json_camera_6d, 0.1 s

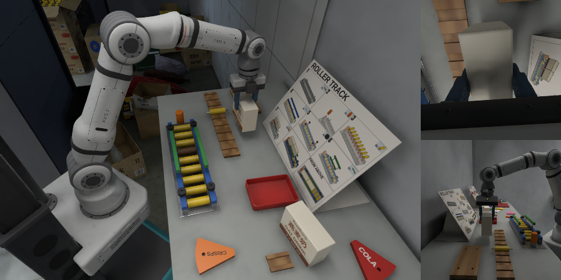R 125 -127 936, 1 72 69, 98 -16 15, 52. Base. Camera 683, -1 -72 -69
{"arm": {"position": [0.125, -0.127, 0.936], "rotation": [-0.219, -0.677, 0.703, 0.976, -0.158, 0.151], "gripper": 0.052}, "base": [0.000, 0.000, 0.000]}

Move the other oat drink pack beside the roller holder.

{"arm": {"position": [0.137, -0.107, 0.958], "rotation": [-0.219, -0.677, 0.703, 0.976, -0.162, 0.147], "gripper": 0.044}, "base": [0.000, 0.000, 0.001]}
